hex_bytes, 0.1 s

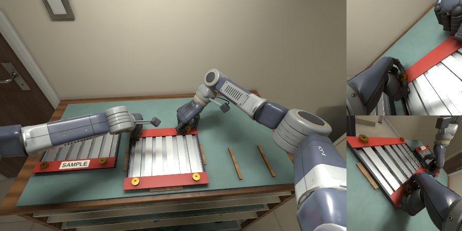R 61 560 448, 0 100 0, -90 0 -44, 9, tips 16 31 106, 18 65 107, 6 44 71, -10 40 63, -21 39 57. L -142 561 429, -1 100 -1, 2 -1 -100, 7, tips 17 -31 106, 21 -62 107, 6 -43 67, -9 -40 59, -21 -39 54. Base. Camera 1455, 0 72 69, 100 0 0

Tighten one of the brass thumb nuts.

8047F38058068079DFFFF80E81F7FC80A7E37FF8008008008008008008008008008008047FE7F97EA9EDFFF8008008008008008008008007E78027F57EB7FA7F27E7800800800
